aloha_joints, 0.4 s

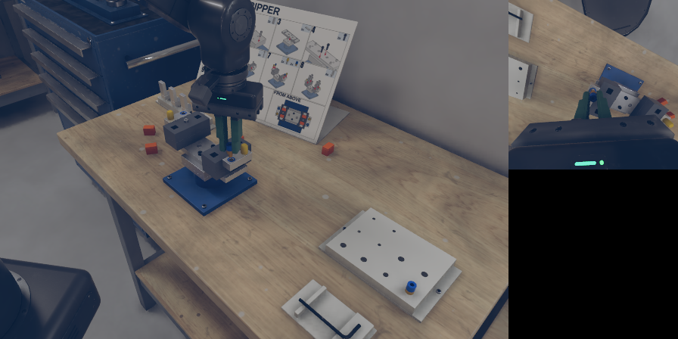R joints 31 35 94 0 51 157, 415 -293 964, 0 0 -100, 14 99 0, 13. Torso joints 494. Base. Camera -166 -437 1386, 77 13 -63, 16 -99 -1
[0.549, 0.613, 1.640, 0.004, 0.888, 2.735, 0.12, 0.494, 0.000, 0.000, 0.000]

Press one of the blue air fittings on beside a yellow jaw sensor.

[0.550, 0.628, 1.642, 0.004, 0.871, 2.734, 0.00, 0.494, 0.000, 0.000, 0.000]
